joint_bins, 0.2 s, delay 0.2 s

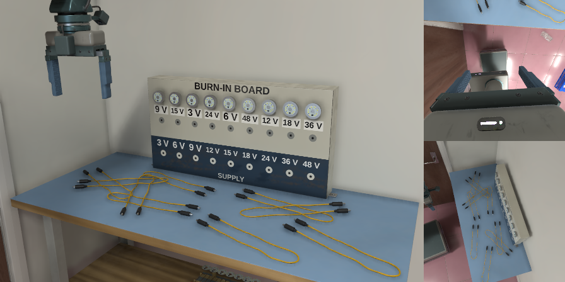R joints 15 -7 8 95 1 92 -7, 395 -32 391, 0 0 -100, 0 -100 0, 110. Torso joints 430. Base. Camera -342 -584 545, 90 33 -29, 33 -94 -2

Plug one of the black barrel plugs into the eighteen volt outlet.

128 128 128 128 128 128 128 255 128 160 127 108
